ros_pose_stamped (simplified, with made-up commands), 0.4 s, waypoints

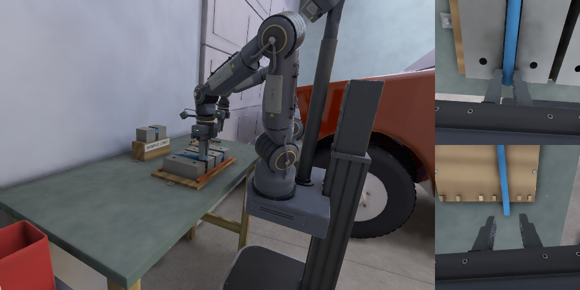R 477 -250 909, 7 0 -100, 9 -100 0, 34. L 315 225 908, -2 0 -100, -1 -100 0, 15. Base. Camera -53 894 1167, 41 -87 -27, -89 -44 7
right_pose: {position: {x: 0.4771, y: -0.2497, z: 0.9088}, orientation: {x: 0.998, y: 0.044, z: 0.035, w: 0.001}}
right_gripper: {position: 0.0341}
left_pose: {position: {x: 0.3153, y: 0.2249, z: 0.9076}, orientation: {x: -1.000, y: 0.004, z: 0.008, w: 0.001}}
left_gripper: {position: 0.0147}
base: {forward: 0.0000, left: 0.0000, turn_left: 0.000}

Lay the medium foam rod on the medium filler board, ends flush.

right_pose: {position: {x: 0.4771, y: -0.2499, z: 0.9088}, orientation: {x: 0.998, y: 0.044, z: 0.035, w: 0.000}}
left_pose: {position: {x: 0.3153, y: 0.2245, z: 0.9011}, orientation: {x: -1.000, y: 0.000, z: 0.008, w: 0.001}}
left_gripper: {position: 0.0297}
base: {forward: -0.0001, left: -0.0002, turn_left: 0.000}
